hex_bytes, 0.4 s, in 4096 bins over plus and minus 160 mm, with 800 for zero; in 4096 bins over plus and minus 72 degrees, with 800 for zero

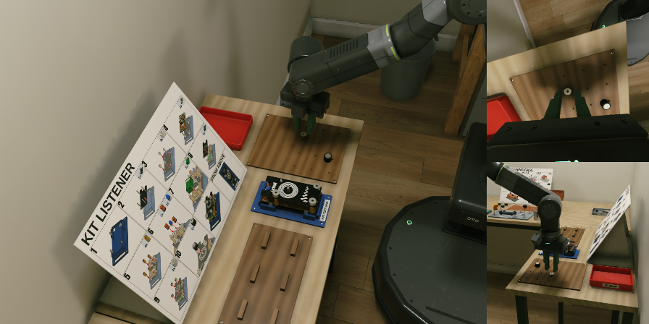R 83 955 874, 0 100 0, 88 0 -47, 24. Camera 995, -6 78 63, 100 8 0

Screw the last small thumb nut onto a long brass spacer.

7FF7FC8FC800800800C7A
